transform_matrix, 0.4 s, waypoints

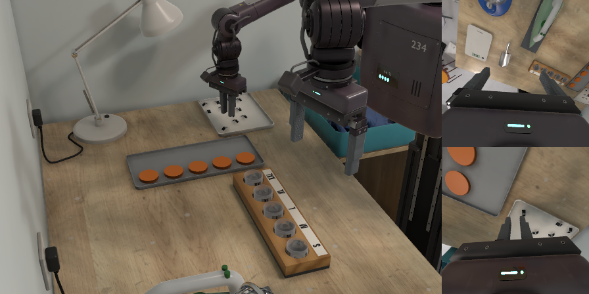R 185 -572 885, 0 0 -100, 22 -98 0, 19. L 558 179 1269, 0 0 -100, 0 -100 0, 110. Base. Camera 1148 722 1774, -49 -68 -53, -81 59 -1
right matrix: 0.976 0.216 0.001 0.185 0.216 -0.976 0.005 -0.572 0.002 -0.004 -1.000 0.885; gripper: 0.019
left matrix: 1.000 0.000 0.003 0.558 0.000 -1.000 0.000 0.179 0.003 0.000 -1.000 1.269; gripper: 0.110
base: 0.000 0.000 0.000

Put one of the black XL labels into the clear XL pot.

right matrix: 0.982 0.187 -0.001 0.173 0.187 -0.982 -0.007 -0.601 -0.002 0.007 -1.000 0.861
left matrix: 1.000 0.000 0.002 0.558 0.000 -1.000 0.000 0.179 0.002 0.000 -1.000 1.269
